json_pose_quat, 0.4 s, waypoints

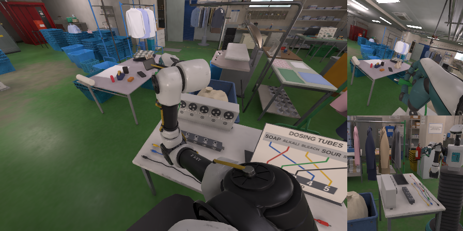R 469 -275 1321, 68 7 -73, 67 -46 59, 2, tips 17 34 106, 19 57 107, 6 46 63, -10 43 56, -22 42 51. Base. Head -36 42. Camera 63 -53 1517, 60 -43 -68, -59 -81 0
{"arm": {"position": [0.469, -0.275, 1.321], "rotation": [0.164, 0.787, 0.494, 0.332], "gripper": 0.002, "thumb": [0.017, 0.034, 0.106], "index": [0.019, 0.057, 0.107], "middle": [0.006, 0.046, 0.063], "ring": [-0.010, 0.043, 0.056], "little": [-0.022, 0.042, 0.051]}, "base": [0.000, 0.000, 0.000], "head": [-0.627, 0.733]}

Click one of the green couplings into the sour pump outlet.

{"arm": {"position": [0.465, -0.361, 1.245], "rotation": [0.144, 0.899, 0.320, 0.261], "gripper": 0.000, "thumb": [0.021, 0.056, 0.092], "index": [0.023, 0.038, 0.094], "middle": [0.006, 0.045, 0.063]}}
